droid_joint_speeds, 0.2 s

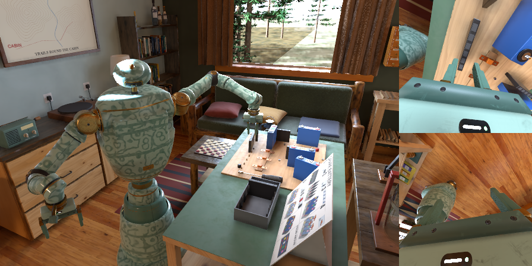R joints 16 51 3 112 164 164 124, 373 -430 50, -9 0 -100, 0 -100 0, 110. L joints 62 120 -76 100 128 -82 -43, 218 649 132, 2 0 -100, 71 70 1, 35. Torso joints 311. Base. Camera 1326 -372 802, -79 46 -41, 51 86 -2

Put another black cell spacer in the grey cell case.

[0.00, 0.00, 0.00, 0.00, 0.00, 0.00, 0.00, 0.00, 0.15, 0.08, -0.29, -0.14, -0.01, 0.10, -0.59, 0.68, 0.000, 0.000, 0.000, 0.00]
